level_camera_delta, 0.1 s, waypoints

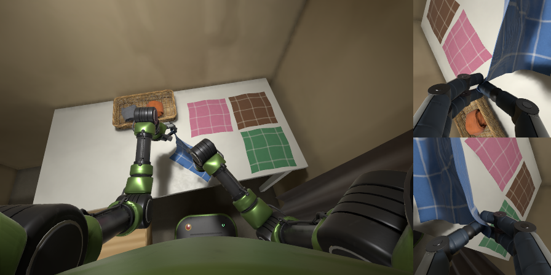R 18 810 334, 27 78 56, 44 -62 65, 0, tips 0 -4 142, 12 6 145, -12 6 145. L -174 810 463, 41 79 46, -44 61 -65, 0, tips 0 5 143, 12 -7 146, -12 -4 144. Base. Head -3 62. Camera 1814, 0 88 47, 100 0 0

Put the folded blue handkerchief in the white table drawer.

R519523526493500504500t500507496i500493496m500494496 L518523526494500504500t500491496i500510496m500507497 B500500499
